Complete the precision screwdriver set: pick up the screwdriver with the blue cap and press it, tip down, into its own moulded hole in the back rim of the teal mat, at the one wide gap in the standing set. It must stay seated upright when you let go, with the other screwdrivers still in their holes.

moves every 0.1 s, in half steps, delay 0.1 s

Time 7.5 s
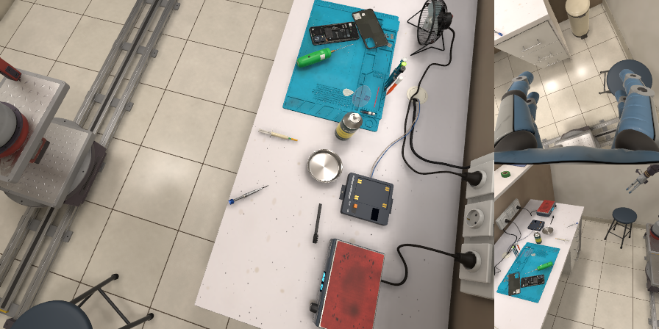C573 R357631237548585476441511420126t518426647i518574647m482574647r482426647e310528332

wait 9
R502500500500498500500
R514500495494486502500t500504500i500496500m500496500r500504500
R527498490488472507500t500507500i500493500m500493500r500507500
R545498485483456511500t500510500i500490500m500490500r500510500
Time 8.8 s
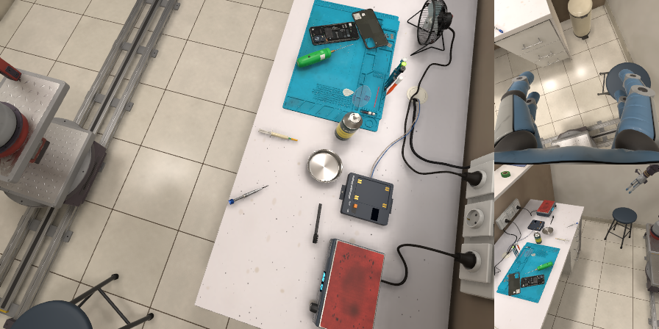C573 R359631236548585477446508416126t518428647i518571647m482571647r482429647e310528331

R557496484477444511500t500510500i500490500m500490500r500510500
R569498484473432512500t500509500i500490500m500490500r500510500
R577498485469426512500t500507500i500489500m500489500r500511500
R581502487469424512500t500505500i500489500m500489500r500511500
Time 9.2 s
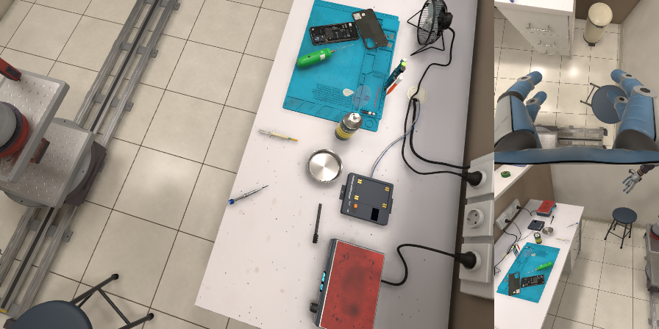C573 R372630233549586484488488401102t518441647i518559647m482559647r482441647e313529323

R584502491469424512500t500505500i500489500m500489500r500511500
R586504495469424510500t500506499i500489498m500489498r500511498
R588506501466424508500t500507500i500489494m500489494r500511494
R588508505468424506500t500508499i500489489m500489489r500511489
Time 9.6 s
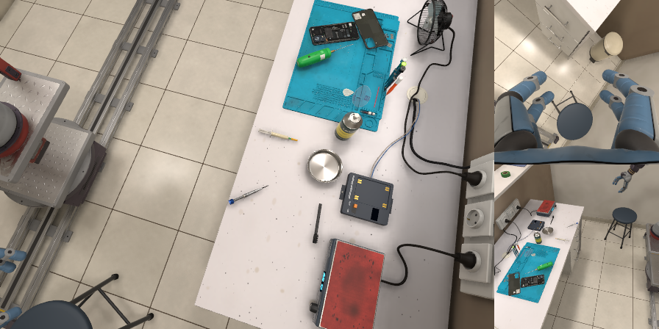C573 R393631232548587492549465420078t518449646i518543645m482543645r482457645e322531311

R589508507468424506500t500509497i500490486m500490486r500510486
R591510510468424504500t500509494i500491489m500491489r500509489
R591512516468422504500t500509491i500496494m500496494r500504494
R591514520468422504500t500509488i500497498m500497498r500503498
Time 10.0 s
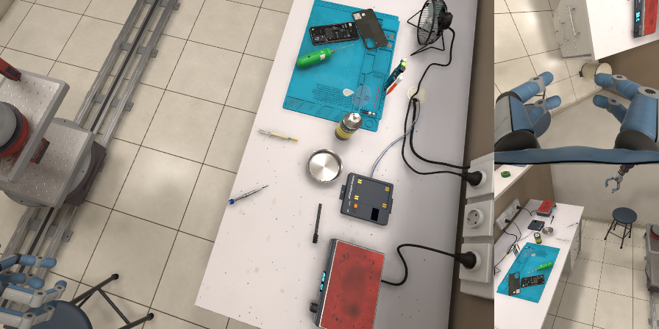C573 R410633234547588498581456462056t518459642i518531632m482531632r482469632e329534305

R592514524468424502500t500509490
R592516530470422500500t500508499i500493498m500493498r500507498
R592518536470422500500t500496505i500499500m500499500r500501500
R593520540470422500500t500497500i500501500m500501500r500499500
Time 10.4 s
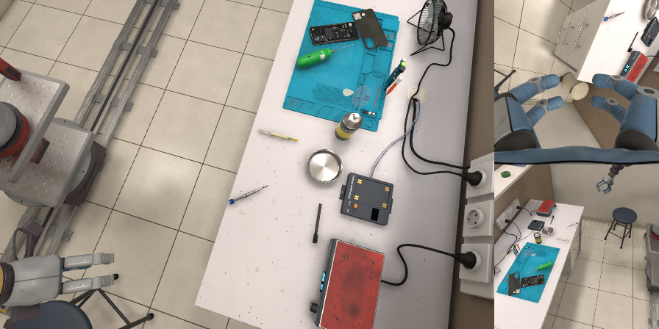C573 R429637240544589504587456523042t518470634i518527630m482528630r482473630e340538300

R591520544470422498500t500501496i500502501m500502501r500498501
R589522549472422496500t500506496i500493498m500493498r500507498
R587522553472422496500t500500499i500501500m500501500r500499500
R588524557472422496500t500500499i500501500m500501500r500499500
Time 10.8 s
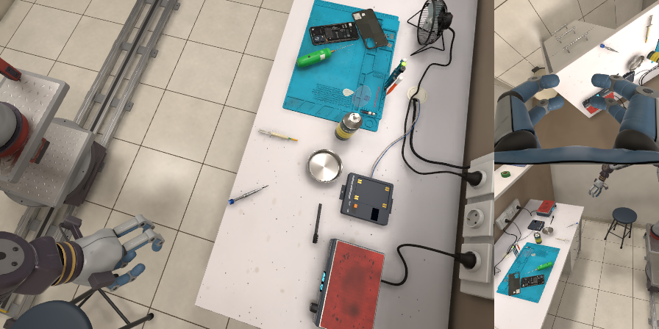C573 R449641250541591510557466575040t518470632i518526630m482526630r482474630e353544297

R586526563472422496500t500500498i500505501m500505501r500495501
R582528567472422494500
R581528571474424494500
R570526568476430494500
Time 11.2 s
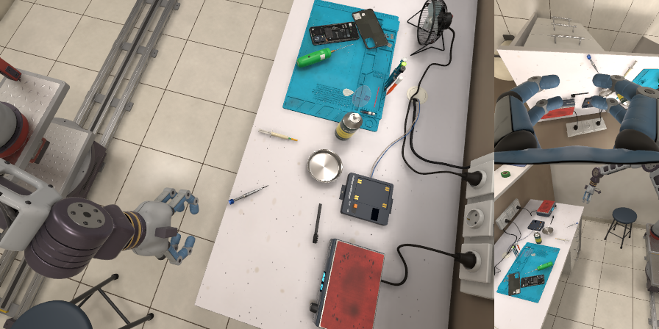C573 R467647264537592513504484599044t518470630i518530630m482530630r482470630e366551299

R560524560480438493500
R545516549484452495500
R532514538490466497500
R517506521494482496500
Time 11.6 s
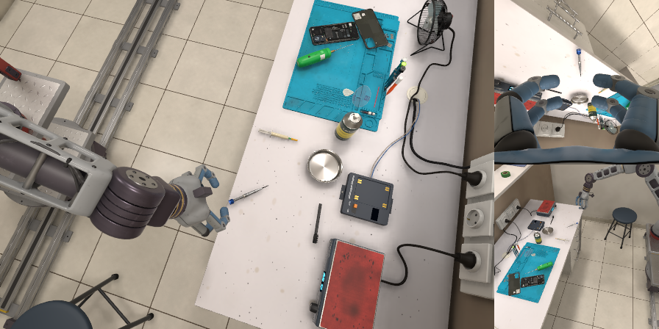C573 R479652277534593515461499592044t518470630i518530630m482530630r482470630e377558303

R506504506498494498500
hold
hold
hold
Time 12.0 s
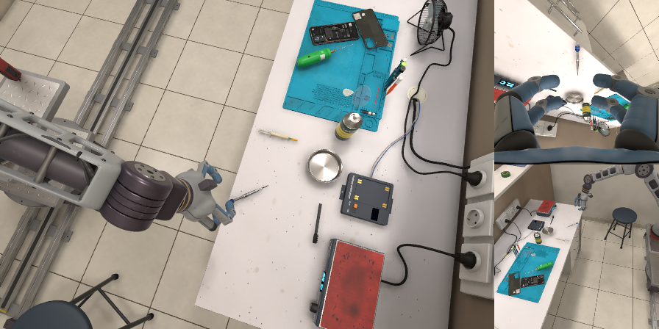C573 R480652278534593515458500591044t518470630i518530630m482530630r482470630e377559303

R500508500e500508500
R500524500e502524498
R502542500e504538498
R500552500e504544498
R500554500e504544498
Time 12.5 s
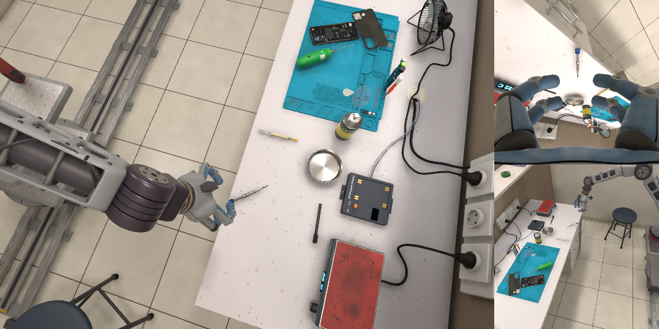C573 R480657278534593515458500591044t518470630i518530630m482530630r482470630e378563303

R500550500e502542498
R498542500e500540500
R498538500e498540500
R500528500e496536500
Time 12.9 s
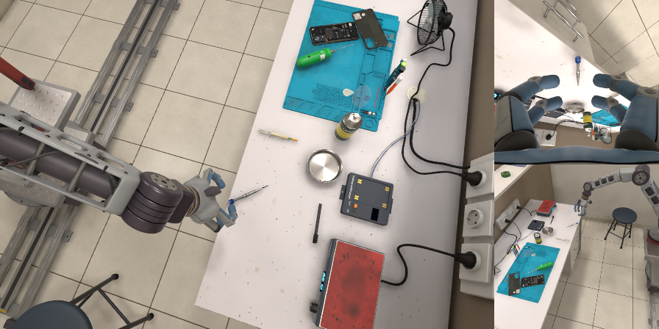C573 R480668278534593515458500591044t518470630i518530630m482530630r482470630e378572303

R500512500
hold
hold
hold
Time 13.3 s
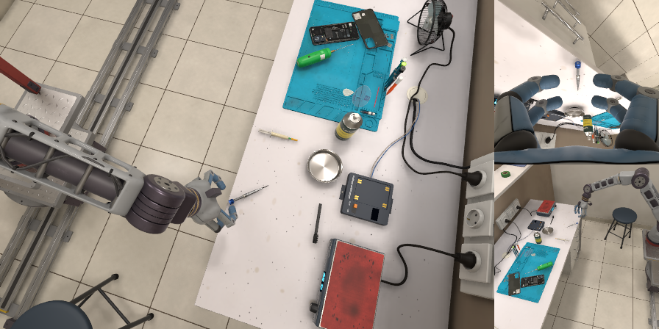C573 R480671278534593515458500591044t518470630i518530630m482530630r482470630e378576303

hold
R508510505498500504500t500504500i500498500m500498500r500502500
R519522511498500506500t500507500i500495500m500495500r500505500
R527536516497500510500i500491500m500491500r500505500
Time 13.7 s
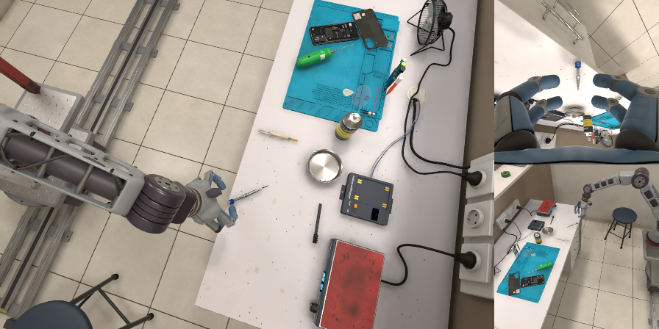C573 R481673278532593515458500591041t518472630i518529630m482529630r482471630e380579303

R529542518495500512500i500495500m500495500r500505500
R527548516493500514500i500495500m500495500r500505500
R521550513493500514500i500497500m500497500r500505500
R515544509493500512500t500501500i500497500m500497500
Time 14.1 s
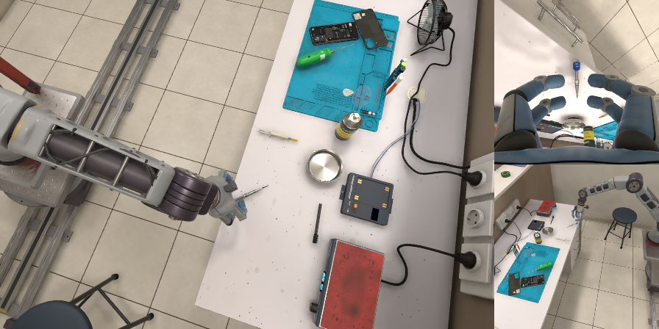C573 R486682282523597511458500591029t518477630i518522630m482522630r482477630e389587305

R508534505495502510500t500503500
R504522502496502506500t500502499i500495498m500495498r500504498
R502516500498500504500t500500501i500499500m500499500r500501500
Rt500500499i500499500m500499500r500502500
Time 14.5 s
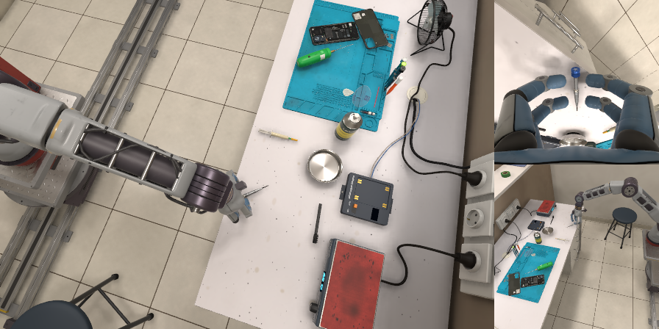C573 R488689283517598508459500591024t518479630i518520630m482520630r482480630e393592305

Rt500501500i500502501m500502501r500499501
R500500500t500501500
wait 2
R500502502
R502506504
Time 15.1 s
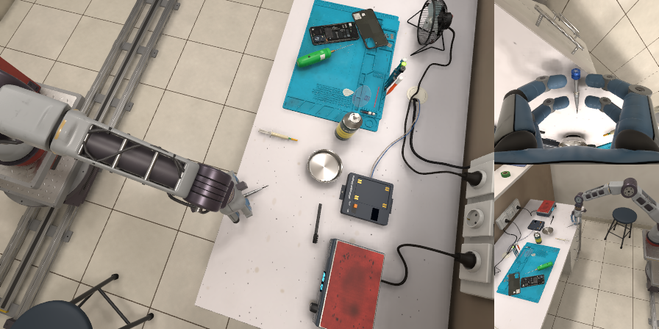C573 R488689283517598508459500591024t518480630i518520630m482520630r482480630e393592305

R502510504
R502510502
R500508500
R500510500
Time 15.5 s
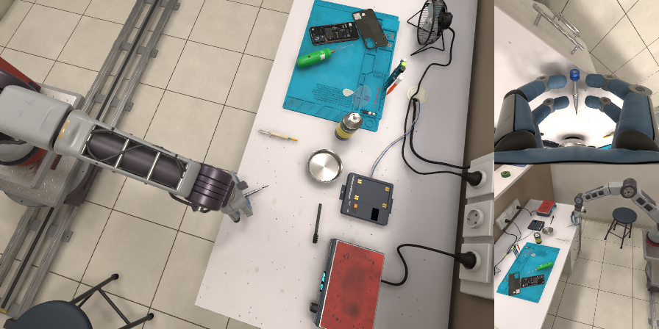C573 R488691283517598508459500591024t518480630i518520630m482520630r482480630e394593305

R500510500
R500510500
R500508500
R500508500
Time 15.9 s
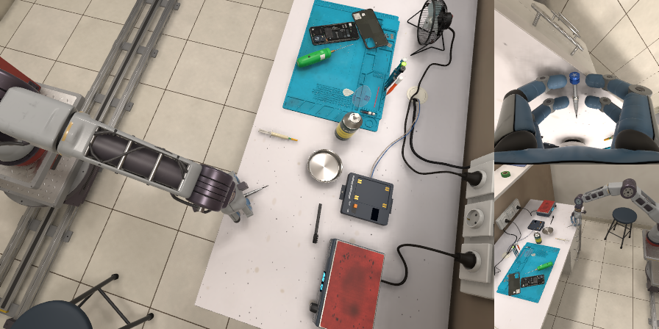C573 R488693283517598508459500591024t518480630i518520630m482520630r482480630e394594305

R500510500
R500500500
hold
Rt500500501
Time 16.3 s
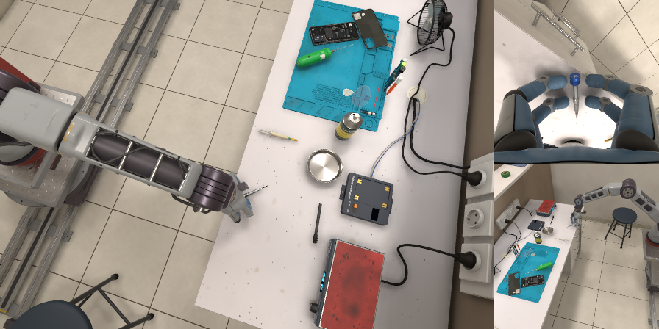C573 R488693283516598508459500591024t518480630i518520630m482520630r482480630e394594305

Rt500500501
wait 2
Rt500502500i500498500m500498500r500502500
Rt500505500i500495500m500495500r500505500
hold
Ri500495500m500495500r500505500
Rt500502500i500495500m500495500r500505500
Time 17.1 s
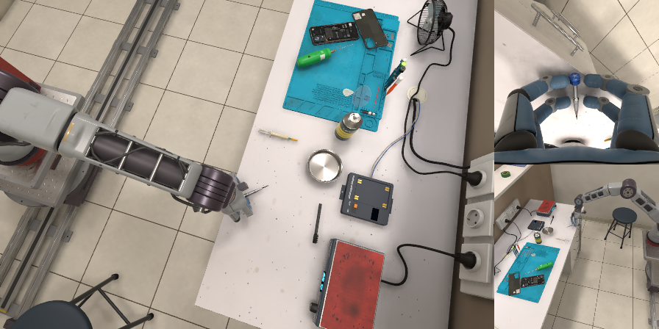C573 R488693283516598508459500591015t518485630i518516630m482516630r482485630e394594305

R500502500t500502500m500495500r500505500
Rt500503500i500495500m500495500r500505500
Rt500498500i500501500m500495500r500505500
R500504500m500495500r500505500
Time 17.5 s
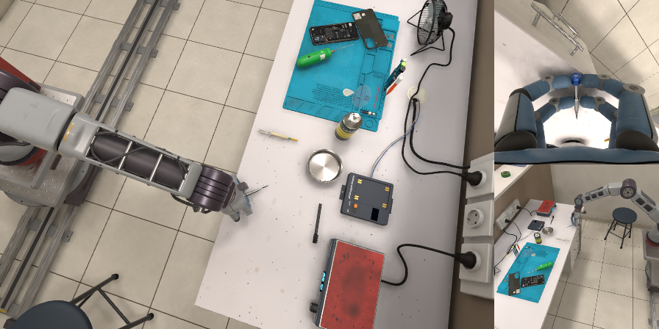C573 R488693283517598508459500591011t518486630i518513631m482510631r482490631e394594305

R500504500t500501500i500498499m500498499r500502499
Rt500504499i500494498m500495497r500505497
R500502500t500506498i500491496m500492494r500508494
Rr500509494
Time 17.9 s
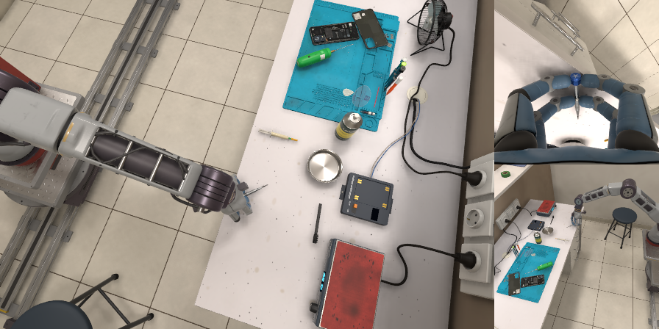C573 R488693283517598508459500591011t518486630i518513630m482510631r482490631e394594305

hold
R500502500
hold
R500504500
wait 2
R500494500
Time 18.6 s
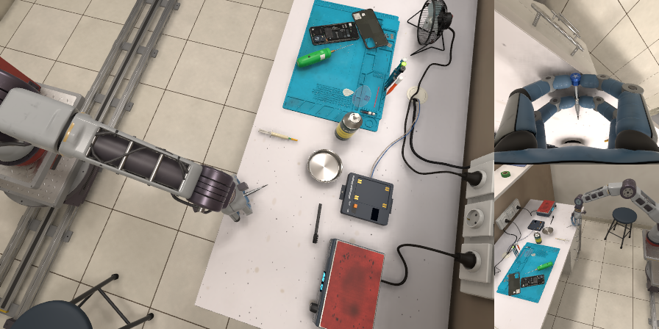C573 R488694283516598508459500591009t518487629i518512630m482510631r482490631e395594305

R500488500
R502476500
R504466500
R506452498
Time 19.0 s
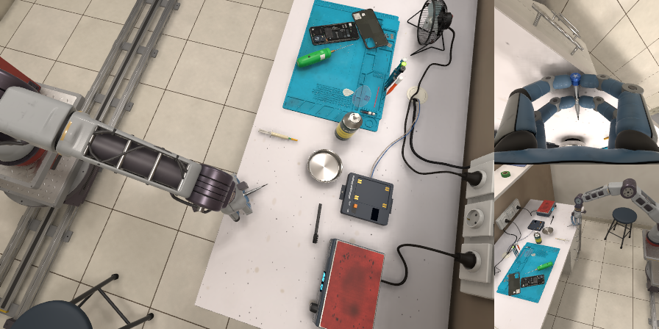C573 R488690283517598508459500591009t518487630i518512630m482510631r482490631e394593305

R508446498
R512440495
R516438495
R516448495
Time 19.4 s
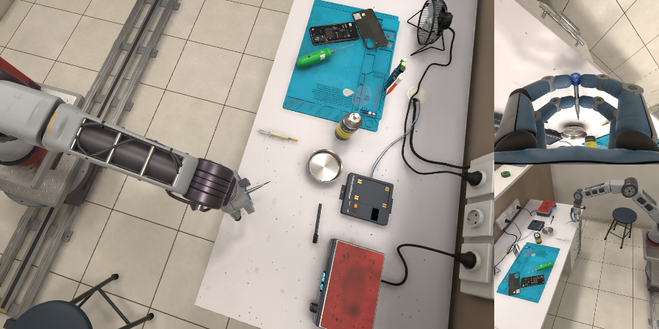C573 R490680283517598508459500591009t518487630i518512630m482510631r482490631e393591306

R514462497
R508480498
hold
hold
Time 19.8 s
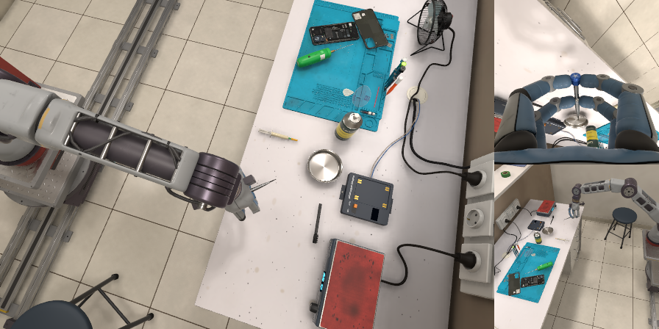C573 R493671282517598508459500591009t518487630i518512630m482510631r482490631e393592305

hold
hold
B500505500
B500513500
B500523500
